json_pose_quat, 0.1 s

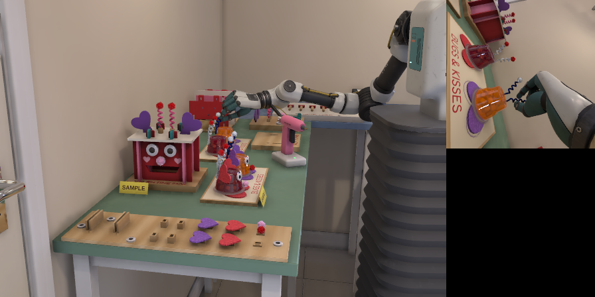R 589 -353 96, 81 -8 -58, 48 66 58, 0, tips 14 35 124, 16 57 126, 7 44 72, -10 41 63, -21 40 57. Base. Camera 550 1283 434, 2 -96 -27, -100 -2 0
{"arm": {"position": [0.589, -0.353, 0.096], "rotation": [0.432, 0.380, 0.803, 0.156], "gripper": 0.000, "thumb": [0.014, 0.035, 0.124], "index": [0.016, 0.057, 0.126], "middle": [0.007, 0.044, 0.072], "ring": [-0.010, 0.041, 0.063], "little": [-0.021, 0.040, 0.057]}, "base": [0.000, 0.000, 0.000]}

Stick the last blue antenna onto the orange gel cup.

{"arm": {"gripper": 0.005, "thumb": [0.014, 0.031, 0.124], "index": [0.015, 0.061, 0.126], "middle": [0.007, 0.044, 0.071], "little": [-0.022, 0.040, 0.056]}}
